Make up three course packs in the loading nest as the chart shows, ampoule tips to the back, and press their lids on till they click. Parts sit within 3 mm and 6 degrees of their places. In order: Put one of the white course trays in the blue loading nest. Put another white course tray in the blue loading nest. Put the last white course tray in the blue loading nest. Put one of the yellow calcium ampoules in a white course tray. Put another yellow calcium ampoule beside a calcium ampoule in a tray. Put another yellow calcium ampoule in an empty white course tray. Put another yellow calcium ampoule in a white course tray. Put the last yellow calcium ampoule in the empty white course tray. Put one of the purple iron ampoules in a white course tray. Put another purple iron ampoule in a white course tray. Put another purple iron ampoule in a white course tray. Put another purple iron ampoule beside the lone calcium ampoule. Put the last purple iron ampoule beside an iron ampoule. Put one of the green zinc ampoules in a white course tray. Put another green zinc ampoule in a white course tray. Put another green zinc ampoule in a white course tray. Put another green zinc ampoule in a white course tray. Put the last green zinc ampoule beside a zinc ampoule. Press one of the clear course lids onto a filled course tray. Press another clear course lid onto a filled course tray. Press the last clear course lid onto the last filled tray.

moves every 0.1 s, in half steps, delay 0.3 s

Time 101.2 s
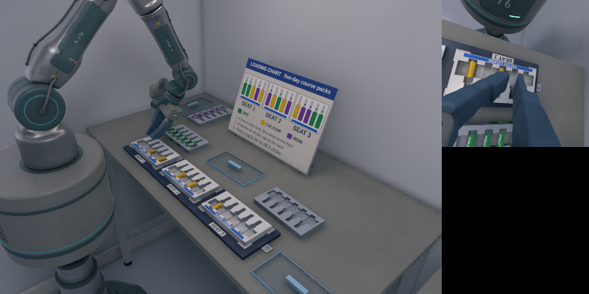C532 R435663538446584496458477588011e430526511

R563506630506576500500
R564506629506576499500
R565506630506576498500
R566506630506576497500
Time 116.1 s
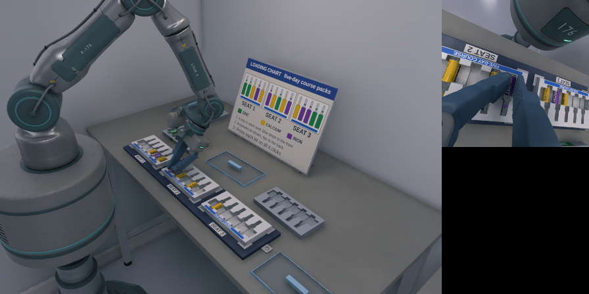C532 R455674495448584486442477578010e447533491

hold
hold
hold
R497498500
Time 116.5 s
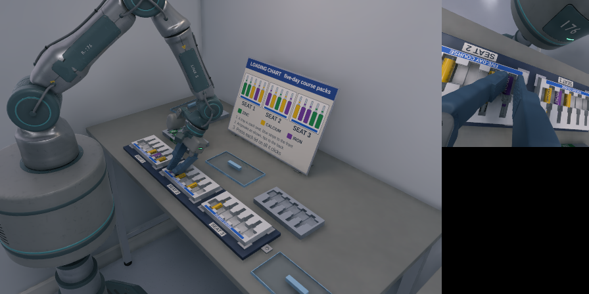C532 R455675495449585486442477578013e448534492

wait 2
R497490500
R497482500
R498468509500502500500
R498458522500508500500
R501464557502522501500
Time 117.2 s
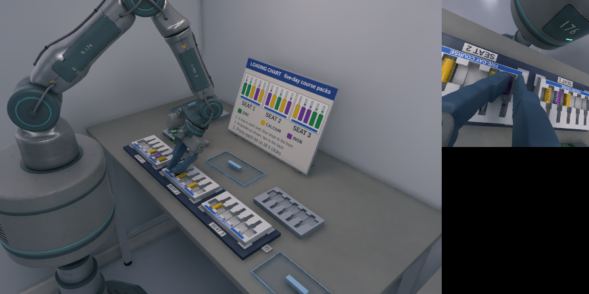C532 R455673495449585486442477578013e447533492

R503478591502534501500
R506492621503544502500
R507496635503548502500
R508498640504552502500
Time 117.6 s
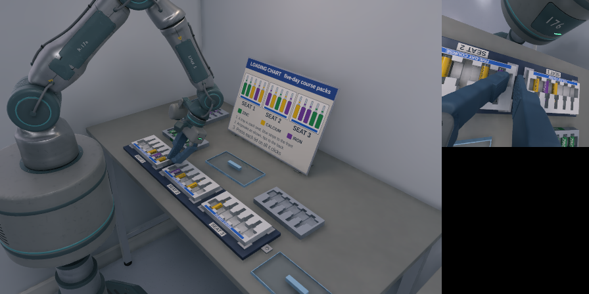C532 R455667503447585492450477583013e444530492

R510496642504554500500
R512496641506554500500
R513498641506554499500
R515498640506554499500
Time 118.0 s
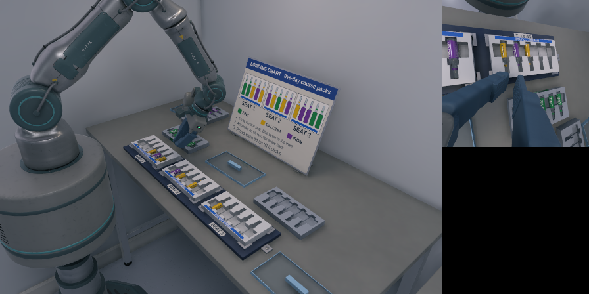C532 R458667530447584510480476595013e443533500

R518496640506554498500
R521496639506554500500
R523498638506554499500
R528498637506554498500
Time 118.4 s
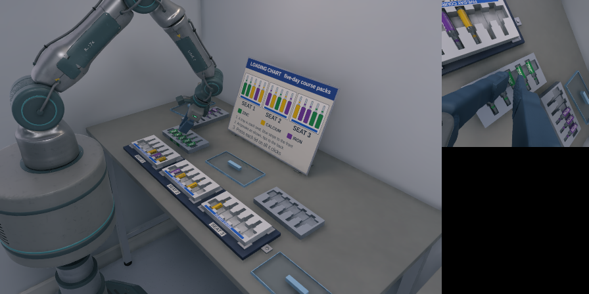C532 R461667558455584530516474595013e441535508

R532498635503554497500
R541500629503552496500
R546504621505550497500
R547518594505542497500
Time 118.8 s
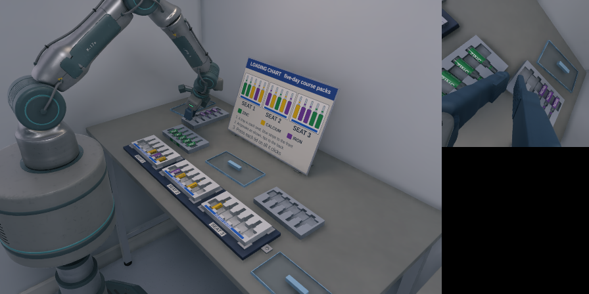C532 R466667586470583546549472582013e438538518

R542530564503532497500
R526530533501518499500
R512520511501508499500
R503508500
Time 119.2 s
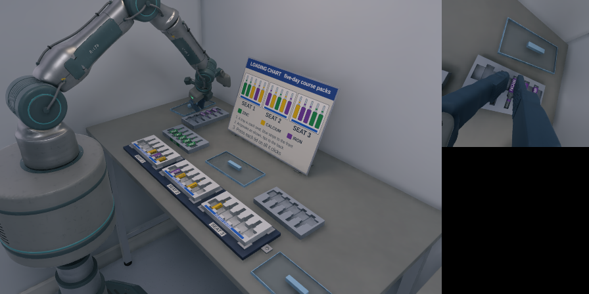C532 R476671609488583554573471562013e436547529

R500502497
hold
hold
R501506498
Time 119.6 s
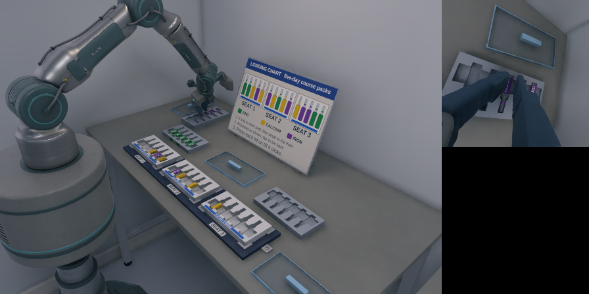C532 R478674611490583555575470559013e437549530

R503514500503500500500
R502520501
R500518500
R497512497
R497506497500500500495
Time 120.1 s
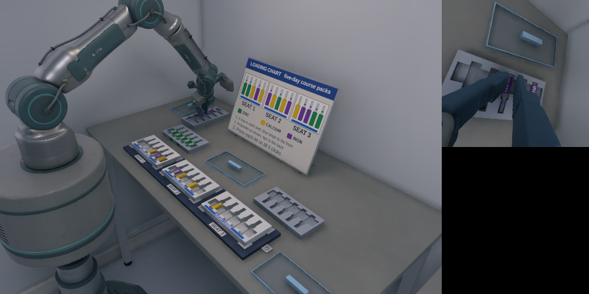C532 R479675611490583555575470559013e438551531

hold
R498500499
hold
R498500499500500500496
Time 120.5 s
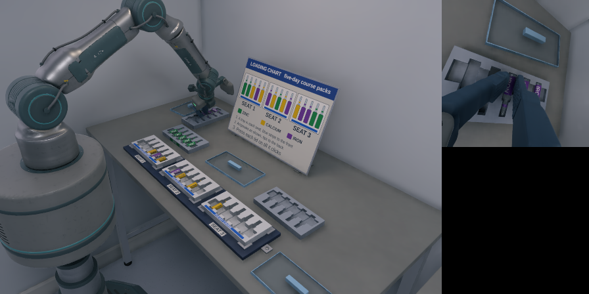C532 R479678611490582556575469559013e439553531

R498500499500500500496
hold
R498492499
R497480497
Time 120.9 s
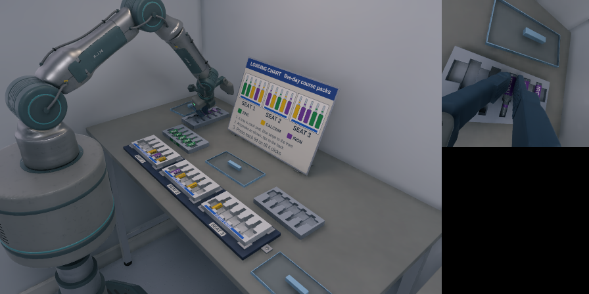C532 R479678611490582556575470559010e439553531

R486458488500496500500
R471442472499488502500
R451446441496478502500
R439464410494468503500
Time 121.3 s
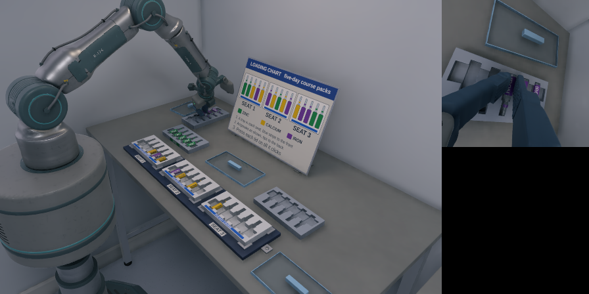C532 R478676611490582556575470559010e438552531

R440484382496460504500
R450494368495456504500
R466500360494456505500
R477500358493456504500
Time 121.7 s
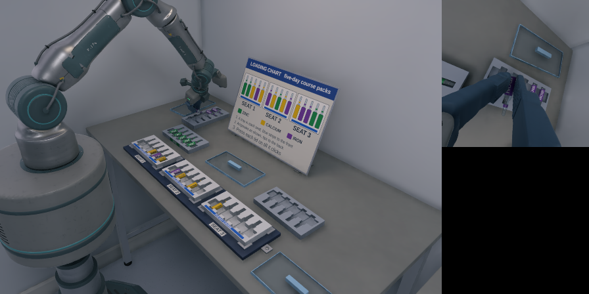C532 R467667594478584550562472573010e435539522

R487502355491456505500
R493500354493456503500
R500500355492456501500
R504500355492456500500
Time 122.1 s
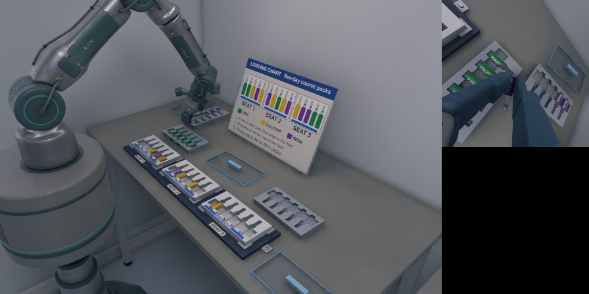C532 R462667570464584541541475588010e438535514

R509502355490456500500
R513500355490456501500
R517500355490454501500
R520500354490454500500
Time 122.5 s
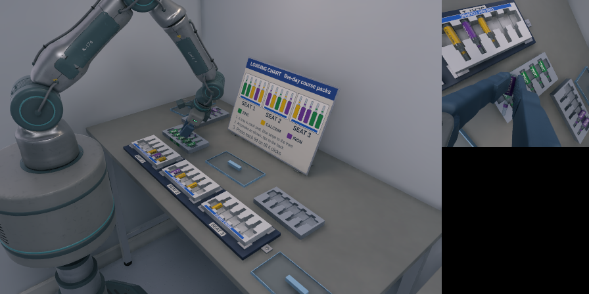C532 R462667541454585525513479597010e442533503

R523500355490456497500
R524498356490456496500
R527498356492456498500
R528500360492456498500
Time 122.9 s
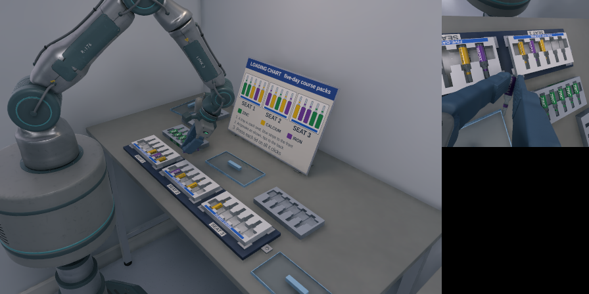C532 R467667508449586504479484596010e447533491

R530506368491458496500
R526510384491464496500
R518510418494474499500
R509508453497484498500
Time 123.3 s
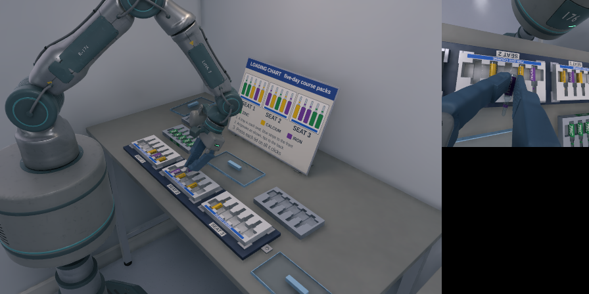C532 R473668480452587486452488587010e449533481

R504504481
hold
hold
hold
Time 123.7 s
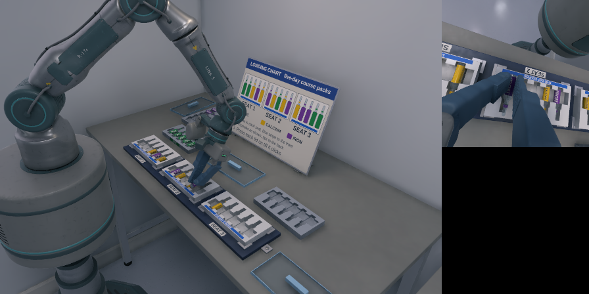C532 R475670469455587478441490580010e451534478

R497508500499500502500
R496518502
R498522503
R499520502
R498514499
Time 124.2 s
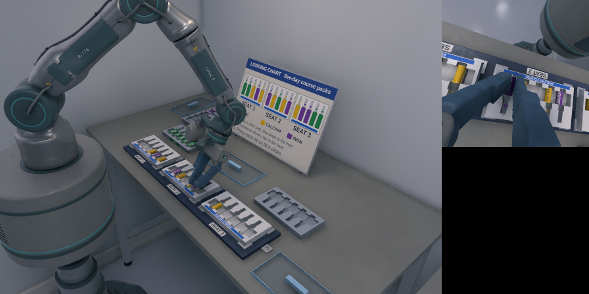C532 R475671469455586477441490580010e451535478

R498508499500500500510
R497502500500500500503
R496498502
hold
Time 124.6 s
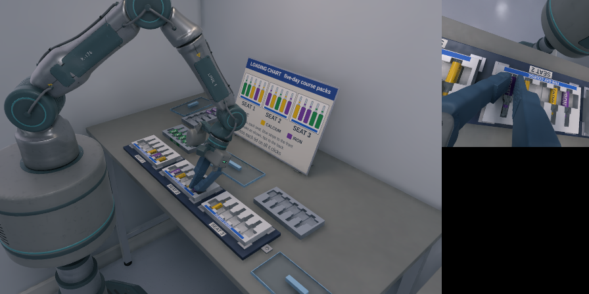C532 R475675469455586477441490580010e454538478

hold
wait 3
R497490500
R497482500
R495468506
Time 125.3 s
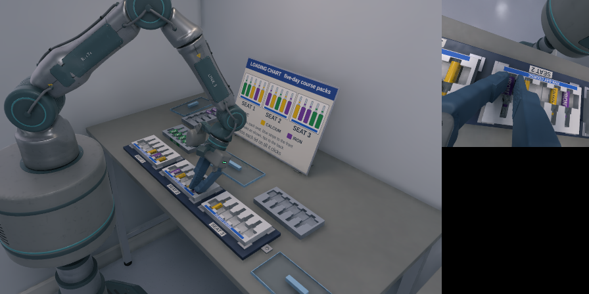C532 R475675469455586477441490580013e454538478

R489460517502504501500
R479464547502514501500
R467478578503524502500
R459490608503532502500
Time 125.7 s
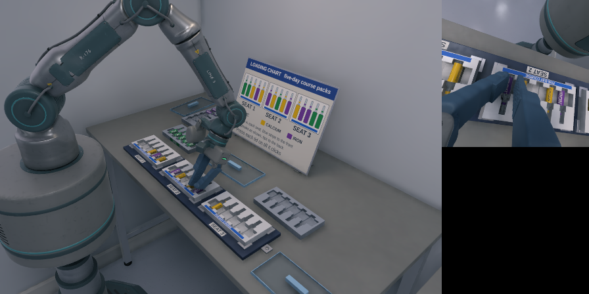C532 R475670471454586478442490581013e451535479

R454496625506536502500
R454498632506538501500
R457498632508540502500
R462498633507540503500
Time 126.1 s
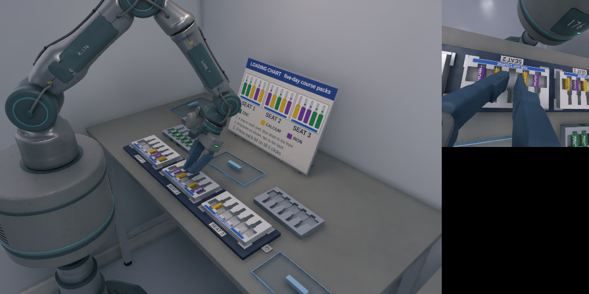C532 R469667487450586487456488589013e449533483

R466496636508540502500
R470496637508540500500
R475496638508540499500
R480498639508540499500
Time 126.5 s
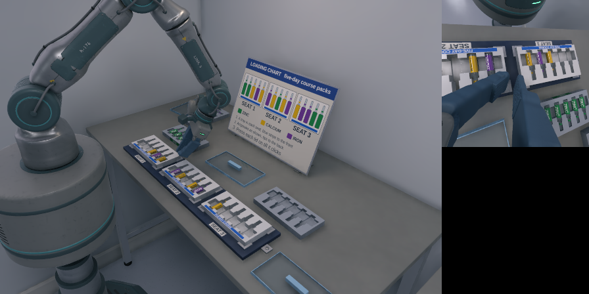C532 R460667517448585505485485598013e445532496

R485498639508540500500
R492496638508540500500
R502496638508540499500
R509496638508540497500
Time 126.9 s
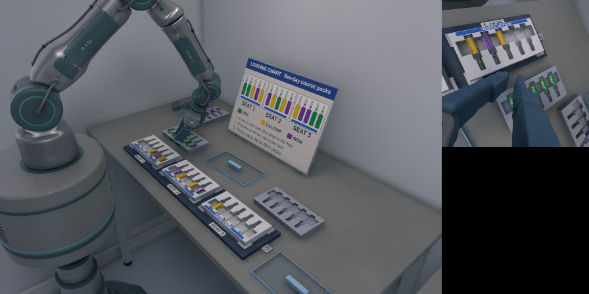C532 R456667541452585520508482598013e441532503

R518498637507540496500
R531496635508540498500
R543496631508542497500
R556496626507540497500
